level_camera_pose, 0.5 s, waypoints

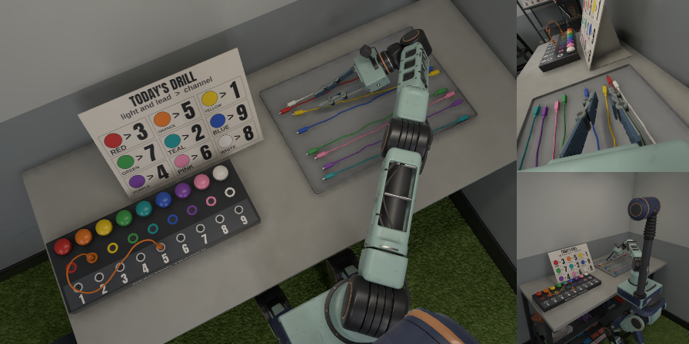R 183 1109 643, -82 50 -26, -31 -1 95, 26. Base. Camera 1178, -1 94 35, 100 1 0
R546777411418550474469499595026 B500500500

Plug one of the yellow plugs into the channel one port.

R545779411418550474469499595026
